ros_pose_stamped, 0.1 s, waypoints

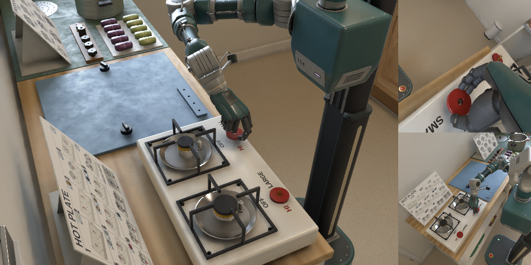R 337 11 967, -1 0 -100, -37 93 0, 43, tips 15 14 124, 24 71 125, 6 72 125, -10 42 57, -22 42 51. Base. Camera 826 826 1767, -32 -69 -65, -90 43 -2
pose: {position: {x: 0.3374, y: 0.0112, z: 0.9674}, orientation: {x: 0.190, y: -0.982, z: -0.001, w: 0.006}}
gripper: {position: 0.0426}
thumb: {thumb_x: 0.0149, thumb_y: 0.0138, thumb_z: 0.1244}
index: {index_x: 0.0236, index_y: 0.0713, index_z: 0.1254}
middle: {middle_x: 0.0062, middle_y: 0.0717, middle_z: 0.1250}
ring: {ring_x: -0.0101, ring_y: 0.0423, ring_z: 0.0565}
little: {little_x: -0.0220, little_y: 0.0420, little_z: 0.0515}
base: {forward: 0.0000, left: 0.0000, turn_left: 0.000}

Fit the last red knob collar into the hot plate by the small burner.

pose: {position: {x: 0.3374, y: 0.0124, z: 0.9539}, orientation: {x: 0.189, y: -0.982, z: 0.000, w: 0.008}}
gripper: {position: 0.0282}
thumb: {thumb_x: 0.0151, thumb_y: 0.0233, thumb_z: 0.1236}
index: {index_x: 0.0229, index_y: 0.0660, index_z: 0.1244}
middle: {middle_x: 0.0062, middle_y: 0.0680, middle_z: 0.1241}
ring: {ring_x: -0.0096, ring_y: 0.0411, ring_z: 0.0575}
little: {little_x: -0.0216, little_y: 0.0420, little_z: 0.0514}
base: {forward: 0.0000, left: -0.0004, turn_left: 0.000}
